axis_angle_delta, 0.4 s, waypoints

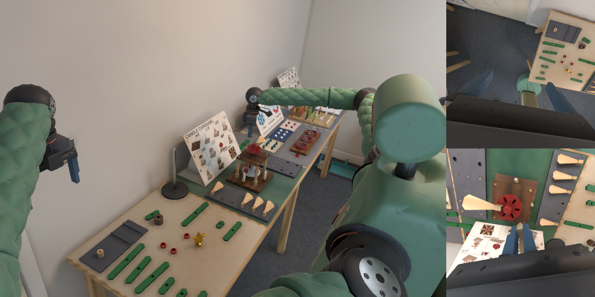R 708 -663 298, 0 0 -100, -39 92 0, 11. L 741 363 574, 0 0 -100, 0 -100 0, 110. Base. Camera 129 680 1051, 41 -76 -50, -86 -51 6

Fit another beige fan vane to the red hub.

right position: 0.0 -1.4 0.4; rotation: 0.02 0.01 1.00 6.5; gripper: 0.0
left position: 0.0 0.0 0.0
base: 0.0 0.0 0.0
